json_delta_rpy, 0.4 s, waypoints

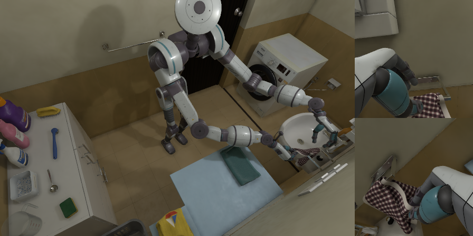R 918 256 948, 41 85 -32, 84 -49 -24, 0, tips 20 52 154, 31 63 155, 6 63 154. L 973 340 1073, 33 -50 -80, -93 -1 -37, 36, tips 21 -30 153, 30 -86 155, 6 -86 155. Base. Camera 754 -751 2055, -40 41 -82, 64 76 6

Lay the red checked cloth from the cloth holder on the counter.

{"right": {"position": {"x": -81.8, "y": -25.1, "z": 84.7}, "rotation": {"roll": 8.2, "pitch": 24.9, "yaw": -6.5}, "thumb": {"thumb_x": 4.6, "thumb_y": 29.2, "thumb_z": -12.5}, "index": {"index_x": -2.4, "index_y": -21.2, "index_z": -9.3}, "middle": {"middle_x": 0.6, "middle_y": -8.7, "middle_z": -4.2}}, "left": {"position": {"x": -112.6, "y": 66.0, "z": 12.4}, "rotation": {"roll": -20.5, "pitch": 3.9, "yaw": 0.0}, "thumb": {"thumb_x": -0.1, "thumb_y": 0.1, "thumb_z": 0.0}, "index": {"index_x": 0.0, "index_y": -0.1, "index_z": 0.0}, "middle": {"middle_x": 0.0, "middle_y": -0.1, "middle_z": 0.0}}, "base": {"forward": 0.1, "left": 0.0, "turn_left": 0.0}}
